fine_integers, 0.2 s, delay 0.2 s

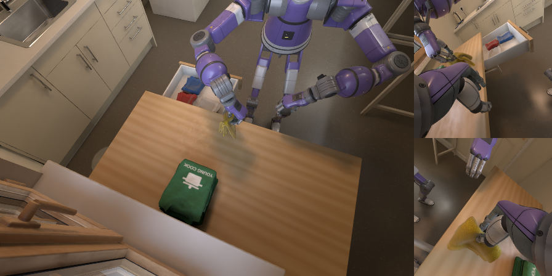R 551 -177 968, -4 -26 -97, 15 95 -26, 5, tips 15 30 125, 21 49 125, 4 51 127, -13 48 122. L 438 57 933, 0 0 -100, -13 99 0, 40, tips 15 -19 124, 21 -75 125, 4 -74 125, -13 -75 121. Base. Camera 1061 -97 1816, -40 -18 -90, -26 96 -8
55078,-17689,96808,-2368,-30885,4081,506,1510,3013,12468,2139,4942,12539,436,5096,12690,-1295,4751,12216,43755,5663,93268,-1988,31311,-57,4040,1513,-1912,12406,2100,-7475,12523,417,-7430,12502,-1280,-7519,12132,0,0,0

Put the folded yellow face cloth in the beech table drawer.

55032,-17727,96845,-2367,-30881,4087,40,2107,7800,9933,1747,2163,10945,539,3392,11722,-1276,4677,12183,43761,5598,93284,-1987,31302,-47,4028,1494,-1873,12408,2153,-7506,12511,418,-7425,12506,-1278,-7524,12128,-3697,-6104,-675
